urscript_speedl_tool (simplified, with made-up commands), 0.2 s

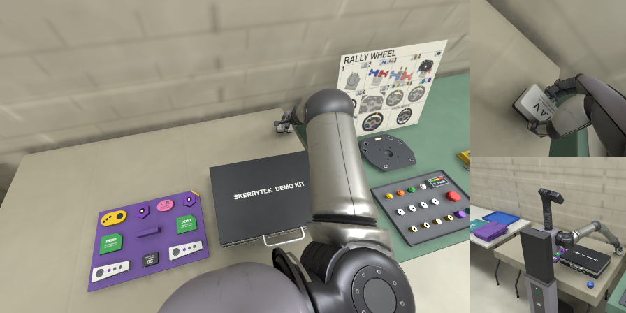R 232 631 568, -1 100 0, 4 0 100, 35, tips 13 15 104, 20 62 105, 5 62 105, -8 34 50. Base. Head -14 57. Camera 662, 0 84 54, 100 0 0

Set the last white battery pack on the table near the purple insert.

speedl(in_tool([0.014, -0.013, -0.230, 0.00, 0.00, -0.02]), a=5)
rq_move(192)
set_thumb([0.000, 0.000, 0.000])
set_index([0.000, 0.000, 0.000])
set_middle([0.000, 0.000, 0.000])
set_ring([0.000, 0.000, 0.000])
set_base([0.000, 0.000, 0.00])
set_head([0.00, 0.00])
